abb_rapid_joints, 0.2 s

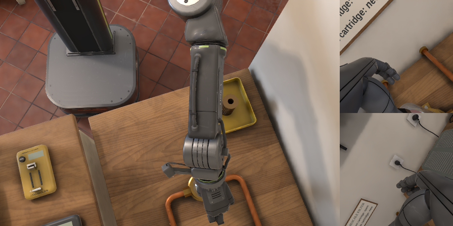R joints 86 39 -63 131 -143 70 -12, 494 12 444, 39 92 -3, 86 -38 -35, 81, tips 13 -10 103, 18 89 104, 3 90 105, -11 90 102, -24 88 86. L joints 103 50 -122 60 88 -43 34, 669 452 166, 0 0 -100, -95 -31 0, 66, tips 16 5 103, 20 -73 105, 6 -74 105, -9 -34 56, -18 -33 50. Torso joints 711. Base. Camera 656 367 960, -25 1 -97, 4 100 0
T_ROB_R: MoveAbsJ [85.8,39.3,-63.1,131.4,-142.6,70.0,-11.8], vmax, fine, tool0;
T_ROB_R: g_MoveTo 80.6;
T_ROB_R: Set_thumb [12.5,-10.3,103.3];
T_ROB_R: Set_index [17.8,89.0,104.3];
T_ROB_R: Set_middle [3.3,89.6,105.3];
T_ROB_R: Set_ring [-10.6,89.9,102.2];
T_ROB_R: Set_little [-23.6,87.9,85.8];
T_ROB_L: MoveAbsJ [103.0,50.3,-121.6,59.7,88.4,-43.0,33.5], vmax, fine, tool0;
T_ROB_L: g_MoveTo 65.8;
T_ROB_L: Set_thumb [16.4,4.7,103.1];
T_ROB_L: Set_index [19.8,-73.4,105.2];
T_ROB_L: Set_middle [5.7,-74.0,104.8];
T_ROB_L: Set_ring [-8.6,-33.8,55.7];
T_ROB_L: Set_little [-17.8,-32.9,49.9];
Set_torso [711.3];
Set_base [0.0,0.0,0.0];

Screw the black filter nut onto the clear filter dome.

T_ROB_R: MoveAbsJ [85.8,39.2,-63.1,131.3,-142.6,70.1,-11.8], vmax, fine, tool0;
T_ROB_L: MoveAbsJ [103.1,50.5,-121.5,60.0,88.5,-43.0,33.3], vmax, fine, tool0;
T_ROB_L: g_MoveTo 61.3;
T_ROB_L: Set_thumb [7.4,-0.3,103.1];
T_ROB_L: Set_index [19.8,-74.0,105.2];
T_ROB_L: Set_ring [-8.6,-33.8,55.6];
T_ROB_L: Set_little [-18.3,-33.0,49.2];
